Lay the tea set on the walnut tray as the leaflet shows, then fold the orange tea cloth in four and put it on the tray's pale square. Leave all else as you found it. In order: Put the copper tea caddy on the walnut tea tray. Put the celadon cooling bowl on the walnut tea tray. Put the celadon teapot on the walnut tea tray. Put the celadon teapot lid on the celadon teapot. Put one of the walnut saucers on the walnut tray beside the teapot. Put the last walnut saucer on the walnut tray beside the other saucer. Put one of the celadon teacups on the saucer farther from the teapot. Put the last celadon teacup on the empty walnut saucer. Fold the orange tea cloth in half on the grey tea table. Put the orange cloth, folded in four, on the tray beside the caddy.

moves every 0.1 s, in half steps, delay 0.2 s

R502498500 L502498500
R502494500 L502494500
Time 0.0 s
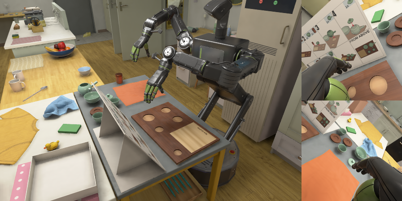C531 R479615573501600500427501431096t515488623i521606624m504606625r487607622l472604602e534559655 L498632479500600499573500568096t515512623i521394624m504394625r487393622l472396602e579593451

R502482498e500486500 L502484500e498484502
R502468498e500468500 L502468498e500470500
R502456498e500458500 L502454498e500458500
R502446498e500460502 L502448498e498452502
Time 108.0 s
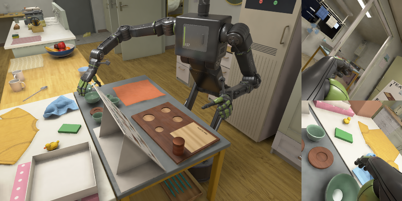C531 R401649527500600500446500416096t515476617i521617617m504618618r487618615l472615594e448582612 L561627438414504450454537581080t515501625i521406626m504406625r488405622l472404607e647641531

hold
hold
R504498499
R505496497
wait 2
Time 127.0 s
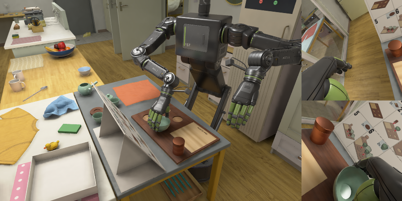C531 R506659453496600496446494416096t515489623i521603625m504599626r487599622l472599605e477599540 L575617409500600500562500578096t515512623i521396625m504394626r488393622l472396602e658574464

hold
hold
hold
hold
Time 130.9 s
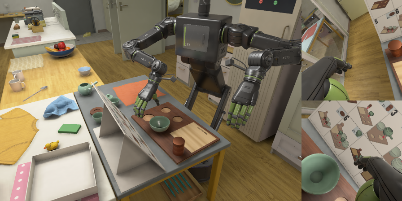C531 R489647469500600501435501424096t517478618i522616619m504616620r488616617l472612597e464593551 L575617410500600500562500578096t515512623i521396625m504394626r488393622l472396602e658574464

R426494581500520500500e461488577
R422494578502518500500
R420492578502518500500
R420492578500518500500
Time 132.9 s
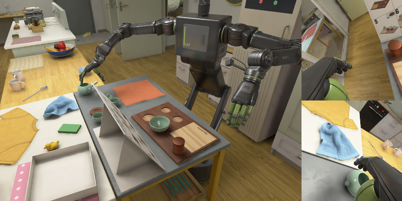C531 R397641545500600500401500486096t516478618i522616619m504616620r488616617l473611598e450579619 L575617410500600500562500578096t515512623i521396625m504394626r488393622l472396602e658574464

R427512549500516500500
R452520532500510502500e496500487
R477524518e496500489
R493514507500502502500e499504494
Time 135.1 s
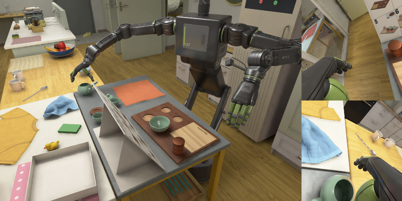C531 R378646558500600500400500500096t516478618i522616619m504616620r488616617l473611598e449580617 L575617410500600500562500578096t515512623i521396625m504394626r488393622l472396602e658574464

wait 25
R502510500
R502524500
R502534500
R502536498
R502538498
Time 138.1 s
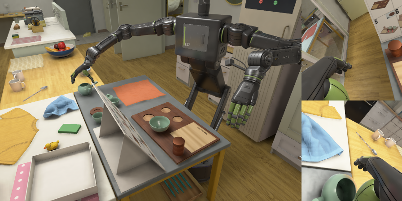C531 R378651558500600500400500500096t516478618i522616619m504616620r488616617l473611598e449582616 L575617410500600500562500578096t515512623i521396625m504394626r488393622l472396602e658574464

R502538500500500498500
R502532500
R502522498
R502512502
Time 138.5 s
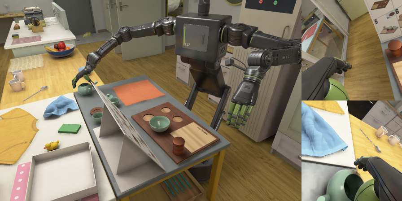C531 R378658557501600501400501500096t516478618i522616619m504616620r488616617l473611598e449584614 L575617410500600500562500578096t515512623i521396625m504394626r488393622l472396602e658574464

hold
hold
hold
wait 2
Rt499506503i499493504m500493504r500493504l499492506
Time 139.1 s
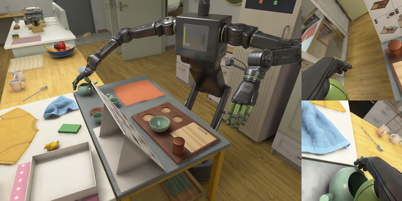C531 R378661557501600501400501500096t516478618i522616619m504616620r488616617l473611598e449586613 L575617410500600500562500578096t515512623i521396625m504394626r488393622l472396602e658574464

Rt499512506i499488507m500487505r500487505l500485509
Rt499513506i500487506m500487504r500487504
Rt500512504i500488504m500488502r500488502l500490505
Rt500511501i500491501m500487500r500487501
Rt501502501i500492501m500499501r500493500l500501499
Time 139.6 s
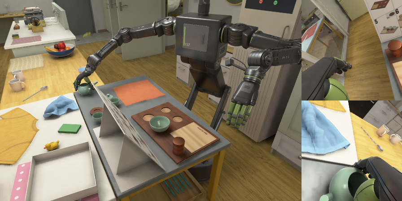C531 R378661557501600501400501500096t514489623i521603625m504603625r488603621l473596607e449586613 L575617410500600500562500578096t515512623i521396625m504394626r488393622l472396602e658574464

Rt501512503m500499500
Rt500525505i500489503m500496501
Rt500535503i499484503m500492500
Rt500532503i499482503m500491500r500496501
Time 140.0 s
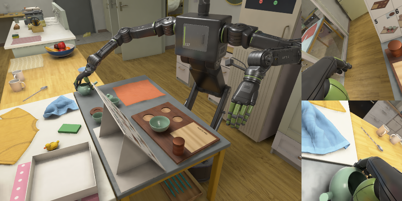C531 R378661557501600501400501500094t515491624i521600625m504600625r488595621l473593608e449586613 L575617410500600500562500578096t515512623i521396625m504394626r488393622l472396602e658574464

Rt500529502i499479503m501488500r500493501
Rt500527502i500478503
R502498500
hold
hold
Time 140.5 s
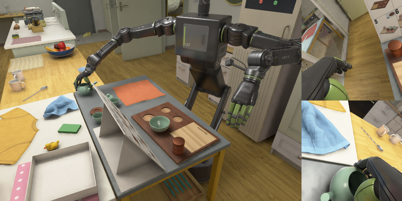C531 R378661557501600501400501500090t515495625i521601625m504600625r487595622l473593608e449586613 L575617410500600500562500578096t515512623i521396625m504394626r488393622l472396602e658574464

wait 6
R502478500
R507456497500498500500
R523436484500492502500
R547430471500484500500
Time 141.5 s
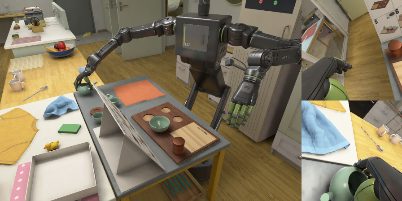C531 R378660557501600501400501500090t515495625i522600625m504600625r487595622l473593608e449585613 L575617410500600500562500578096t515512623i521396625m504394626r488393622l472396602e658574464

R568440457500478500500
R580458447500472500500
R587476440500468500500e501488508
R590486438500468500500
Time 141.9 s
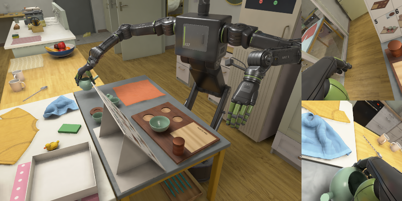C531 R387647551500600501401500489090t515495625i522600625m504600625r487594622l473593608e450581618 L575617410500600500562500578096t515512623i521396625m504394626r488393622l472396602e658574464

R591490438498470498500
R590490438498470498500
R589492440500468500500
R591494440500468500500
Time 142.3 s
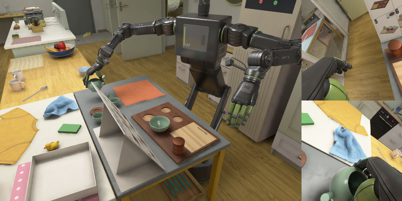C531 R406644538500600500406500466090t515495625i522600625m504600625r487594622l473593608e450580619 L575617410500600500562500578096t515512623i521396625m504394626r488393622l472396602e658574464

R589494440500468498500e493506468
R591492438500468498500i498480502m499490500r501495500e492502464
R590492438500468500500e492506460
R591492438498468500500e494510452
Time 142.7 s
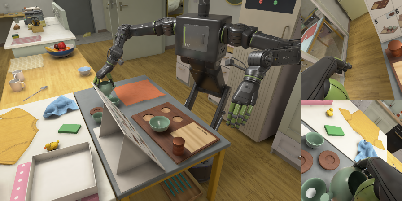C531 R425643524500600501417501445090t515495625i522600625m504600625r487594622l473593608e449581614 L575617410500600500562500578096t515512623i521396625m504394626r488393622l472396602e658574464

R591494440498470500500e495508446
R589494440500470500500
R590494438500468498500
R589496440498468498500
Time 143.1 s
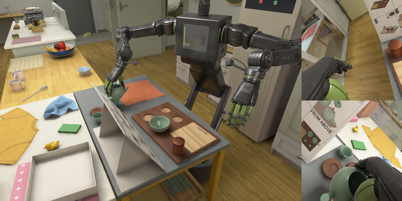C531 R445642511500600500432500427090t515495625i521599625m503599625r488594622l473593608e447583604 L575617410500600500562500578096t515512623i521396625m504394626r488393622l472396602e658574464

R589496440498468500500
R589496440500468500500
R589496440500470500500t499528502i500482502r501497500e511504425
R587498442498470500500e514502427
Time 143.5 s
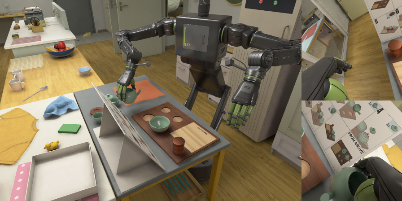C531 R464642497501600500451500413090t515495625i521599625m503599625r488594622l473594607e448586590 L575617409500600500562500578096t515512623i521396625m504394626r488393622l472396602e658574464

R582506447498470500500
R570516455500474500500
R547524471500484500500
R523524486498492500500
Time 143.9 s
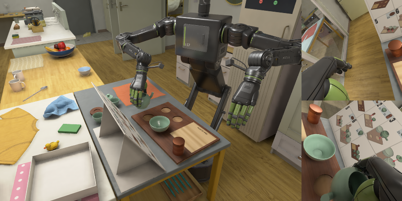C531 R483643484501600500473500404090t514494625i521599625m503599625r488594622l473594607e451588574 L575617409500600500562500578096t515512623i521396625m504394626r488393622l472396602e658574464

R509514497
hold
hold
hold
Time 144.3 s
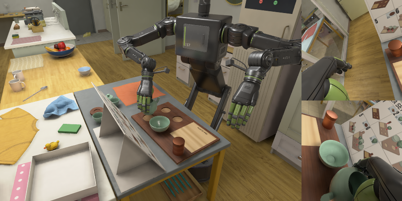C531 R490648479501600500481500402090t514494625i521599625m503599625r488594622l473594607e454591569 L575617409500600500562500578096t515512623i521396625m504394626r488393622l472396602e659574464

hold
hold
R497496504
hold
hold
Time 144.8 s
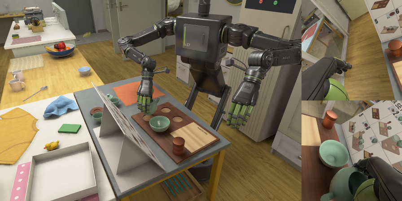C531 R490648479501600500481500402090t514494625i521599625m503599625r488594622l473594607e454591569 L575617409500600500562500578096t515512623i521396625m504394626r488393622l472396602e659574464

hold
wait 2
R499514506493500503500
R499532508487500504500
R501538508485500504500
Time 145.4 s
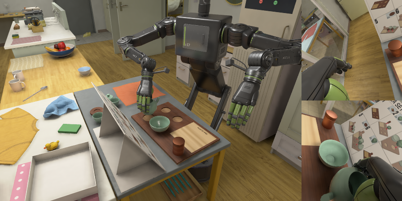C531 R490648479500600499481499402090t514494625i521599625m503599625r488594622l473595607e454591569 L575617409500600500562500578096t515512623i521396625m504394626r488393622l472396602e658574464

R503530507487500504500
R503524507491500503500e505518507
R501518504e502508502
R500510510
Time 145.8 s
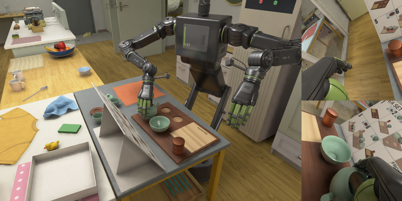C531 R490656480497599490481489402090t514494625i521599625m503599625r488594622l473595607e455598573 L575617410500600500562500578096t515512623i521396625m504394626r488393622l472396602e659574464

R502502512502500500500
R501500508508500499500
R498502500512500498500
R497504493517500497500
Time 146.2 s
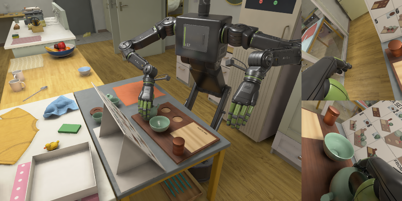C531 R490658481498600491481491402089t514494625i521599625m504599625r488594622l473595607e455599573 L575617409500600500562500578096t515512623i521396625m504394626r488393622l472396602e658574464

R497504491517500497500
R496502497511500498500
R500500502
hold
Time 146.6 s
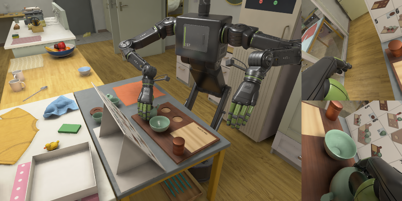C531 R490659480500600501481501402090t514494625i521599625m504599625r488594622l473595607e455597569 L575617409500600500562500578096t515512623i521396625m504394626r488393622l472396602e658574464

hold
Rt501527503i499482503m501491501
hold
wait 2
R500498502t500522503i499485502m500493500r501498500
